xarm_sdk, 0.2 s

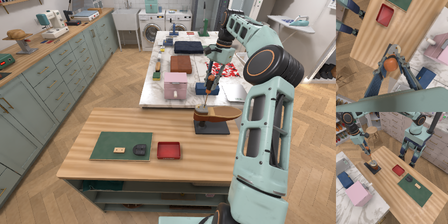R 642 -69 345, -10 12 -99, 74 68 1, 31. Base. Camera 3 136 764, 72 1 -70, 2 -100 0
arm.set_servo_cartesian([642.1, -68.6, 345.1, 179.6, -8.9, 132.6])
arm.set_gripper_position(190)
base.move(0.0, 0.0, 0.0)

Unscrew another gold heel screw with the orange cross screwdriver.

arm.set_servo_cartesian([623.2, -75.9, 363.1, 180.2, -8.2, 132.0])
arm.set_gripper_position(0)
base.move(0.0, 0.2, 0.0)
